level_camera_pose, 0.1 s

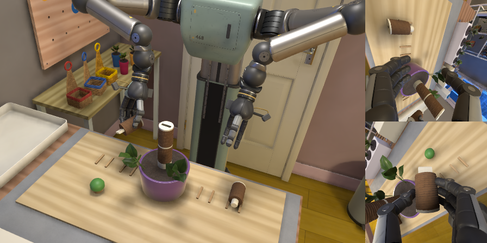R -138 687 922, -14 83 -54, -51 41 76, 41, tips 0 -29 144, 23 26 146, 0 30 146, -23 28 146. L 197 664 812, -30 77 -56, -21 -63 -75, 65, tips 0 42 144, 23 -40 146, 0 -41 146, -23 -40 146. Base. Camera 901, 4 59 81, 100 -6 0
R465672481486583446449541576041t500500500i500500500m500500500r500500500 L549666453470577444479437425065t500500500i500500500m500500500r500500500 B500500500

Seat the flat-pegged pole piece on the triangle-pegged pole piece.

R467656479492581441485557581027t500523492i500489497m500483496r500487497 L559673450476580446445443440066m500499500
